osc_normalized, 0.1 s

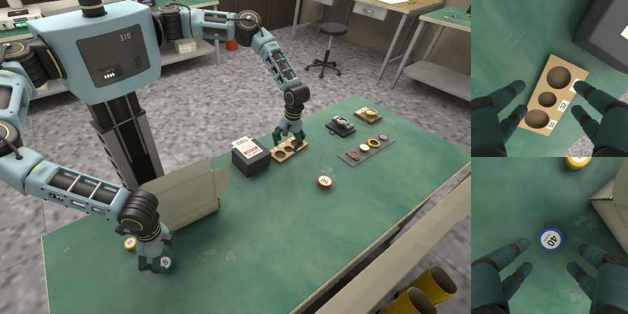R 552 -234 82, -1 -1 -100, -54 84 0, 47, tips 19 -32 131, 19 31 131, -19 31 131, -19 -31 131. L 537 386 81, -2 0 -100, -95 -30 1, 60, tips 19 38 131, 19 -38 131, -19 -38 131, -19 38 131. Base. Camera 907 -304 752, -49 51 -70, 73 69 -1

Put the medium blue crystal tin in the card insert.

[-0.002, 0.000, 0.002, 0.000, 0.000, 0.000, 0.14, 0.000, 0.000, 0.000, 0.000, 0.000, 0.000, 0.000, 0.000, 0.000, 0.000, 0.000, 0.000, 0.000, 0.000, 0.000, 0.000, 0.000, 0.000, -0.09, 0.000, 0.000, 0.000, 0.000, 0.000, 0.000, 0.000, 0.000, 0.000, 0.000, 0.000, 0.000, 0.000, 0.000, 0.000]
